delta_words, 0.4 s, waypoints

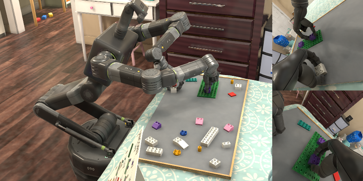R 333 957 1690, 3 100 0, 28 -1 96, 25, tips 16 25 124, 25 65 126, 6 65 126, -10 43 56, -22 42 51. L 155 968 1725, 0 100 0, -100 0 5, 31, tips 15 -22 124, 24 -68 125, 6 -68 125, -10 -40 66, -21 -39 59. Base. Camera 1000, -3 49 87, 100 5 0

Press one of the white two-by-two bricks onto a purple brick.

R left 3 down 2 away 1 tipaway 0 close 15t504542480i496480493m498479490r500500500l500500500 L right 0 close 19t502478494i499511497m499511496r500500498l500500499 B500500500
